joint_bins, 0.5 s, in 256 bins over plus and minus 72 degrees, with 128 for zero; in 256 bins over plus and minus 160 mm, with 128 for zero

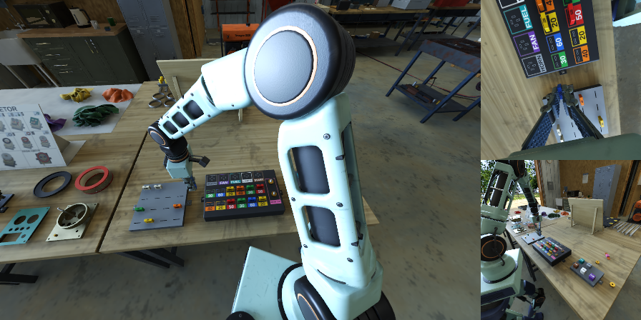R joints -40 33 31 103 -22 50 -33, 245 442 106, 1 1 -100, -91 -40 -1, 7. Torso joints 375. Base. Camera -7 159 657, 61 20 -77, 31 -95 0

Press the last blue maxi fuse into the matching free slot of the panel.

149 115 129 149 133 119 111 0 128 128 128 128
